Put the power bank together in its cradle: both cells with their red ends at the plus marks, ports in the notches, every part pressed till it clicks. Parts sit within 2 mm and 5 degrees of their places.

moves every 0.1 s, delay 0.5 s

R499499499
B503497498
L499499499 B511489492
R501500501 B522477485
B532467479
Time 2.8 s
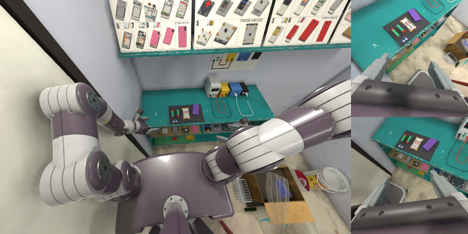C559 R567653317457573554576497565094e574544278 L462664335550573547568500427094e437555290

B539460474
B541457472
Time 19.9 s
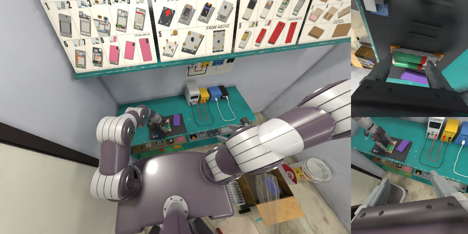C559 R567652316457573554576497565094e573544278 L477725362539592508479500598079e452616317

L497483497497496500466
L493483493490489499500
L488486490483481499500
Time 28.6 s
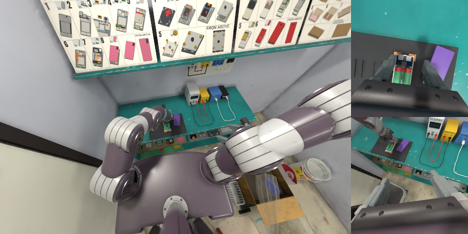C559 R567652317457573554576497565094e573544278 L482718377493591540599500516077e471612313

L507501499
L502499499500501500500
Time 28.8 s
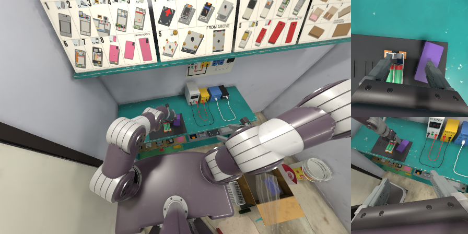C559 R567652316457573554576497565094e573544278 L490718377496591541600501508078e475612312

hold
L499499499
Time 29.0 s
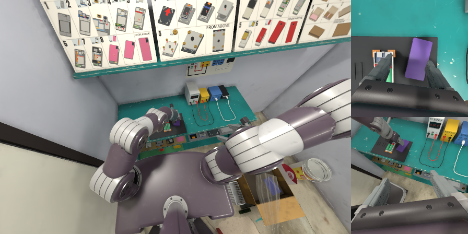C559 R566652316457573554576497565094e572544278 L496718377499591542600500502078e477613312

hold
hold
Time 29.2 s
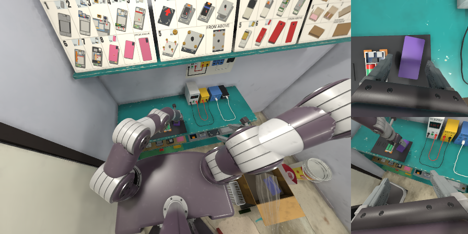C559 R566652316457573554576497565094e572544278 L499719376500590543600500499078e478614311

hold
L498499499
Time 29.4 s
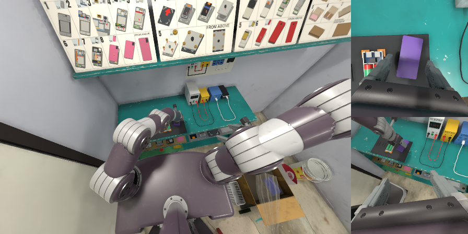C559 R566652316457573554576497565094e572544278 L500719377500591542600500499078e479614312

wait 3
L500503502501500500492
L501507504
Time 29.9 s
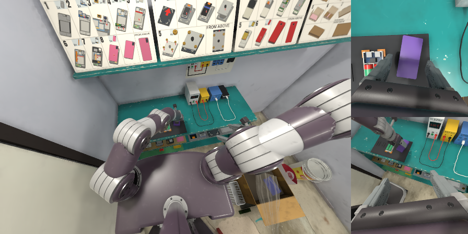C559 R566652316457573554576497565094e572544278 L500719377500591542600500499078e478614312

L500512506500500499500
L500513507
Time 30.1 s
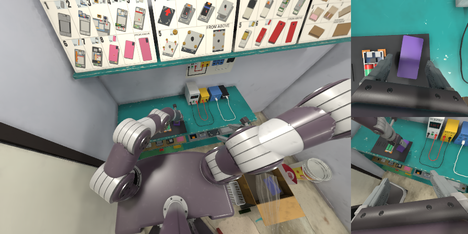C559 R566652316457573554576497565094e572544278 L499719377500591542600500499078e478614312

L500512506
L500510504
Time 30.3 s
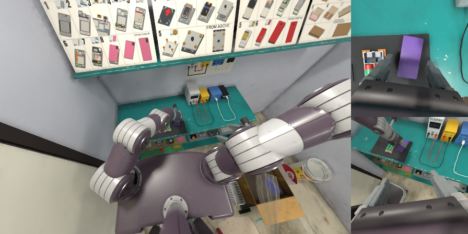C559 R566652316457573554576497565094e572544278 L499719377500590543600500499071e478615312

L499507502
L499503501
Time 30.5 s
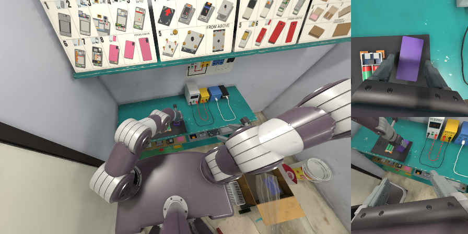C559 R566652316457573554576497565094e572544278 L500722379500590543600500499070e478617313

L500500501
hold
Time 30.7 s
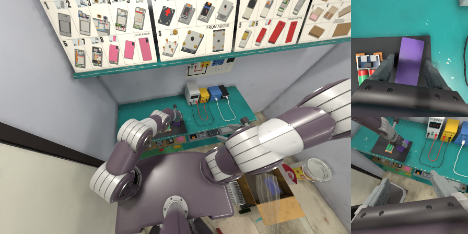C559 R566652316457573554576497565094e572544278 L500725380501591542600500499070e479620314

hold
L499499499500500500460
